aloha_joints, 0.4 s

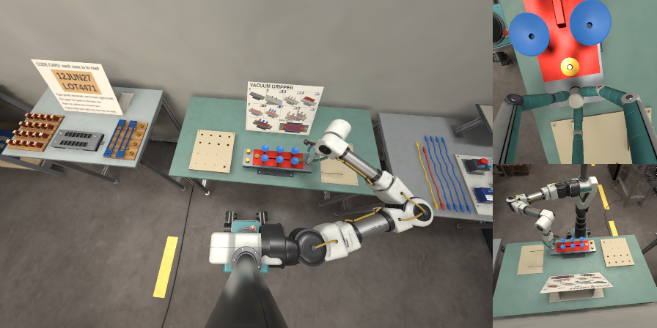R joints 97 77 -82 130 97 -98 97, 451 -356 111, -1 0 -100, 71 -70 -1, 20, tips 0 -16 198, 18 4 199, -9 12 199. Torso joints 299. Base. Camera 99 -10 958, 36 1 -93, 1 -100 -1
[1.685, 1.350, -1.431, 2.260, 1.689, -1.705, 1.699, 0.11, 0.000, -0.016, 0.198, 0.018, 0.004, 0.199, -0.009, 0.012, 0.199, 0.299, 0.000, 0.000, 0.000]

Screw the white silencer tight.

[1.674, 1.352, -1.418, 2.264, 1.685, -1.703, 2.042, 0.02, 0.000, 0.001, 0.192, -0.015, 0.004, 0.189, 0.004, -0.015, 0.188, 0.299, 0.000, 0.000, 0.000]
